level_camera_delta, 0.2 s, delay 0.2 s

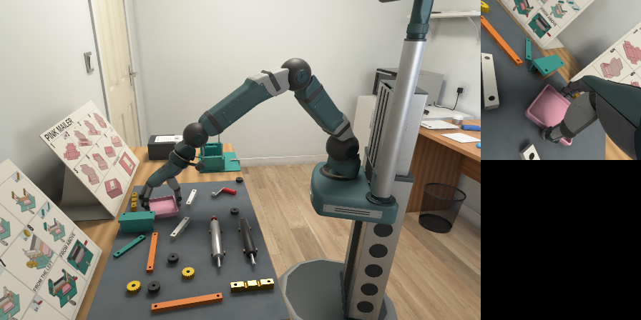R -230 502 819, 0 100 -1, -94 0 -33, 76, tips 15 2 125, 24 93 126, 6 93 125. Base. Camera 527, 0 39 92, 100 -1 0

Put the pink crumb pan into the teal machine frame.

R500459500500500500485t500511501i499493501m500494500
